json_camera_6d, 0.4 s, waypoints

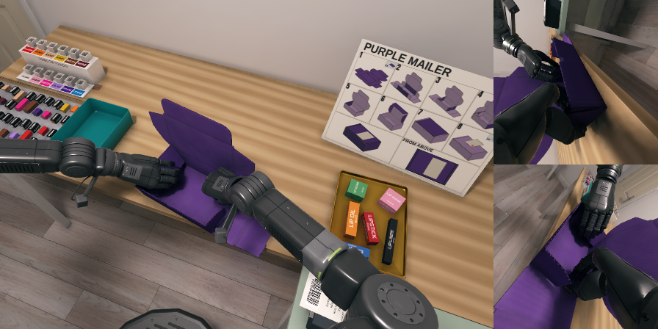R -62 90 813, 11 34 93, -86 -44 27, 0, tips 15 44 121, 19 58 125, 4 54 123, -12 53 122, -27 55 109. L -236 29 854, 24 -3 97, -91 -35 22, 40, tips 16 -22 124, 22 -76 125, 5 -79 125, -12 -84 122, -28 -74 109. Base. Camera 754, 2 -56 -83
{"right": {"position": [-0.062, 0.090, 0.813], "rotation": [-0.503, 0.830, -0.241, -0.857, -0.442, 0.265], "gripper": 0.000, "thumb": [0.015, 0.044, 0.121], "index": [0.019, 0.058, 0.125], "middle": [0.004, 0.054, 0.123], "ring": [-0.012, 0.053, 0.122], "little": [-0.027, 0.055, 0.109]}, "left": {"position": [-0.236, 0.029, 0.854], "rotation": [-0.332, 0.936, 0.115, -0.911, -0.350, 0.218], "gripper": 0.040, "thumb": [0.016, -0.022, 0.124], "index": [0.022, -0.076, 0.125], "middle": [0.005, -0.079, 0.125], "ring": [-0.012, -0.084, 0.122], "little": [-0.028, -0.074, 0.109]}, "base": [0.000, 0.000, 0.000]}

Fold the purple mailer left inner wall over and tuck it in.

{"right": {"position": [-0.063, 0.099, 0.821], "rotation": [-0.499, 0.829, -0.255, -0.859, -0.433, 0.274], "gripper": 0.000, "thumb": [0.017, 0.061, 0.113], "index": [0.020, 0.043, 0.120], "middle": [0.004, 0.051, 0.122], "ring": [-0.013, 0.053, 0.122], "little": [-0.027, 0.055, 0.109]}, "left": {"position": [-0.234, 0.017, 0.856], "rotation": [-0.264, 0.913, 0.310, -0.917, -0.337, 0.213], "gripper": 0.025, "thumb": [0.017, -0.041, 0.120], "index": [0.021, -0.066, 0.123], "middle": [0.004, -0.069, 0.124], "ring": [-0.012, -0.080, 0.122], "little": [-0.028, -0.074, 0.109]}, "base": [0.000, 0.000, -0.001]}
